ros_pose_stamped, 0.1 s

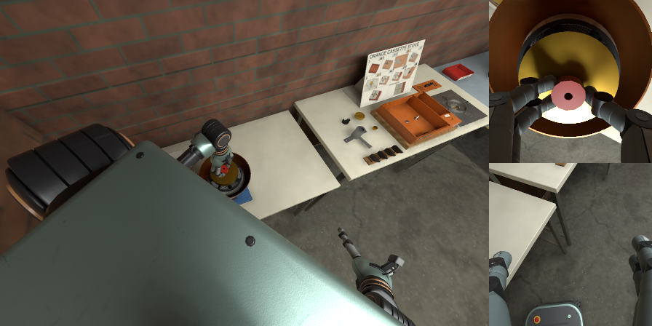R 347 -229 312, 71 -1 -70, -7 -100 -6, 126, tips 0 -75 145, 12 74 147, -12 74 147. L 337 312 238, 0 0 -100, 100 -4 0, 25, tips 0 21 145, 12 -22 146, -12 -20 146. Base. Camera 104 39 916, 39 29 -87, 59 -81 0
right_pose: {position: {x: 0.3469, y: -0.2285, z: 0.3120}, orientation: {x: -0.922, y: 0.044, z: -0.384, w: 0.014}}
right_gripper: {position: 0.1261}
right_thumb: {thumb_x: 0.0000, thumb_y: -0.0753, thumb_z: 0.1454}
right_index: {index_x: 0.0115, index_y: 0.0742, index_z: 0.1471}
right_middle: {middle_x: -0.0115, middle_y: 0.0743, middle_z: 0.1470}
left_pose: {position: {x: 0.3365, y: 0.3123, z: 0.2381}, orientation: {x: 0.721, y: 0.693, z: -0.001, w: 0.002}}
left_gripper: {position: 0.0248}
left_thumb: {thumb_x: 0.0000, thumb_y: 0.0207, thumb_z: 0.1454}
left_index: {index_x: 0.0115, index_y: -0.0222, index_z: 0.1457}
left_middle: {middle_x: -0.0115, middle_y: -0.0202, middle_z: 0.1460}
base: {forward: 0.0000, left: 0.0000, turn_left: 0.000}

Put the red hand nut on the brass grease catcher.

right_pose: {position: {x: 0.3471, y: -0.2283, z: 0.3120}, orientation: {x: -0.922, y: 0.044, z: -0.384, w: 0.015}}
right_thumb: {thumb_x: 0.0000, thumb_y: -0.0755, thumb_z: 0.1453}
right_index: {index_x: 0.0115, index_y: 0.0741, index_z: 0.1472}
right_middle: {middle_x: -0.0115, middle_y: 0.0742, middle_z: 0.1470}
left_pose: {position: {x: 0.3361, y: 0.3122, z: 0.2369}, orientation: {x: 0.710, y: 0.704, z: -0.001, w: 0.002}}
left_gripper: {position: 0.0099}
left_thumb: {thumb_x: 0.0000, thumb_y: 0.0067, thumb_z: 0.1404}
left_index: {index_x: 0.0115, index_y: -0.0107, index_z: 0.1422}
left_middle: {middle_x: -0.0115, middle_y: -0.0102, middle_z: 0.1425}
base: {forward: 0.0001, left: 0.0000, turn_left: 0.000}
